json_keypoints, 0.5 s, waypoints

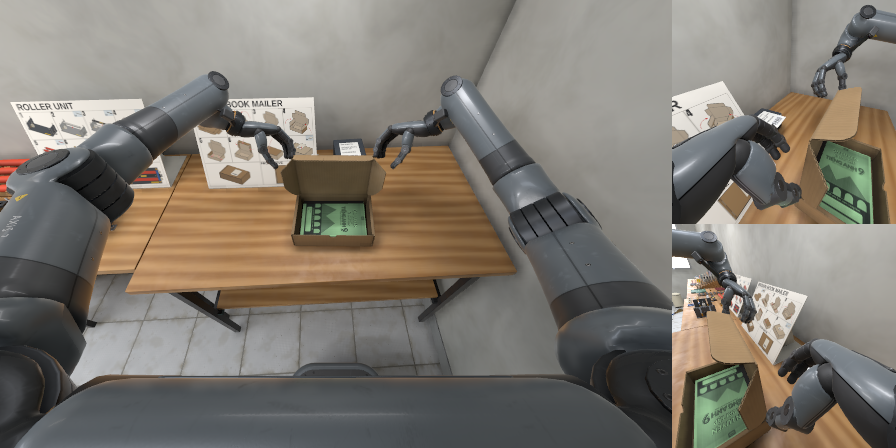R 684 -150 204, -36 43 -83, 76 65 0, 46, tips 17 15 124, 26 78 125, 6 78 125, -15 78 121. L 686 158 201, -38 -43 -82, -75 66 1, 46, tips 16 -16 124, 26 -78 124, 6 -78 125, -15 -78 121. Base. Head 0 54. Camera 124 0 646, 59 0 -81, 0 -100 0
{"right": {"points": [727.4, -201.2, 303.6, 658.8, -171.1, 204.2, 709.1, -128.3, 204.4], "thumb": [16.6, 15.5, 123.9], "index": [26.4, 78.2, 125.1], "middle": [5.6, 77.9, 124.7], "ring": [-15.4, 78.4, 121.1]}, "left": {"points": [731.9, 209.4, 299.3, 661.1, 180.1, 201.2, 710.6, 136.5, 200.6], "thumb": [16.2, -15.7, 123.9], "index": [26.4, -78.0, 124.4], "middle": [5.6, -78.3, 124.7], "ring": [-15.4, -77.9, 121.2]}, "base": [0.0, 0.0, 0.000], "head": [-0.001, 0.944]}

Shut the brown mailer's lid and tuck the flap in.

{"right": {"points": [713.4, -182.5, 306.3, 648.1, -152.4, 204.7, 698.0, -109.8, 206.5], "thumb": [16.7, 15.6, 124.1], "index": [26.4, 77.8, 125.2], "middle": [5.6, 78.6, 124.3], "ring": [-15.4, 78.6, 120.5]}, "left": {"points": [716.5, 193.5, 302.2, 649.9, 163.7, 201.4, 699.7, 120.7, 202.7], "thumb": [16.3, -15.6, 123.9], "index": [26.1, -78.2, 124.4], "middle": [5.6, -78.5, 124.7], "ring": [-15.0, -78.1, 121.2]}, "base": [0.1, 0.0, 0.000]}
